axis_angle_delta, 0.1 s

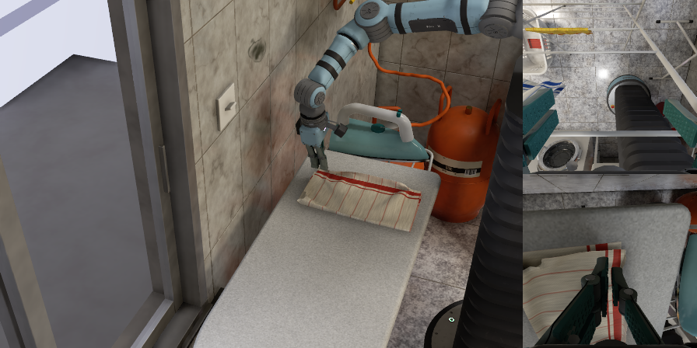R 155 -586 939, -18 9 -98, -98 5 19, 4. L 551 212 1293, 0 0 -100, 0 -100 0, 120. Camera 1605 -141 2008, -74 -32 -59, -38 93 -2

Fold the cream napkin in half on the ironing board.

right position: -0.8 -1.3 -2.0; rotation: -0.34 -0.94 0.01 6.0; gripper: 0.7
left position: 0.0 0.0 0.0
